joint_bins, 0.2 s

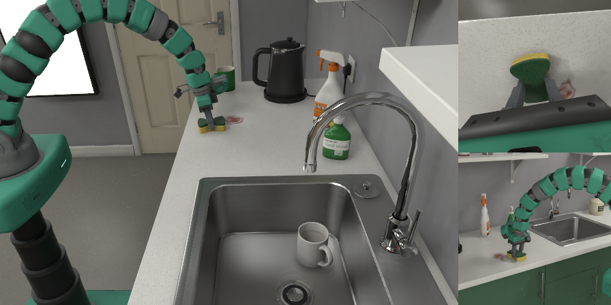R joints -21 16 -11 20 14 15 19, 578 325 935, 16 3 -99, -16 99 0, 37. Torso joints 374. Camera 734 -831 1514, -7 85 -52, 100 5 -6

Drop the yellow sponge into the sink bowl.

132 125 133 130 125 128 117 76 128
